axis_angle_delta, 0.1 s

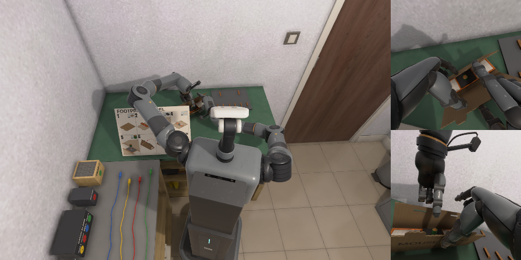R 618 239 958, 48 59 -64, 71 17 69, 72, tips 17 -14 121, 29 104 124, 6 44 75, -13 40 67. L 605 301 951, -7 -36 -93, -68 -67 31, 48, tips 17 -2 124, 27 -90 125, 6 -44 75, -13 -40 67. Base. Camera -421 -17 2026, 59 17 -79, 25 -97 -2

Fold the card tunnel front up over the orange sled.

right position: 0.6 0.6 0.5; rotation: -0.30 0.61 -0.73 0.1; gripper: 7.0; thumb: 0.0 0.1 0.0; index: 0.0 0.2 0.0; middle: 0.0 0.0 0.0; ring: 0.0 0.0 0.0
left position: -0.1 -0.2 0.0; rotation: 0.30 0.33 -0.89 0.2; gripper: 4.8; thumb: 0.0 -0.1 -0.1; index: 0.0 0.0 0.0; middle: 0.0 0.0 0.0; ring: 0.0 0.0 0.0
base: 0.0 0.0 0.0
